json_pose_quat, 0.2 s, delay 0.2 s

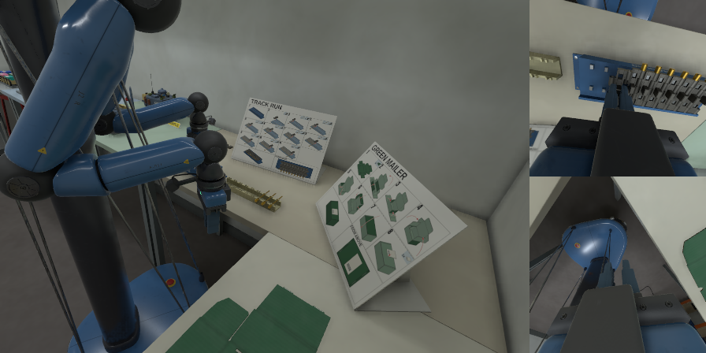R 183 -219 88, 0 0 -100, 0 -100 0, 18. L 260 213 73, 1 1 -100, -50 87 0, 7. Base. Camera 39 -739 547, 42 76 -49, 89 -44 9
{"right": {"position": [0.183, -0.219, 0.088], "rotation": [0.001, 1.000, -0.001, 0.000], "gripper": 0.018}, "left": {"position": [0.260, 0.213, 0.073], "rotation": [0.005, -0.258, 0.966, 0.001], "gripper": 0.007}, "base": [0.000, 0.000, 0.000]}

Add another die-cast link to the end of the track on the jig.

{"left": {"position": [0.260, 0.213, 0.063], "rotation": [0.006, -0.258, 0.966, 0.001], "gripper": 0.000}}
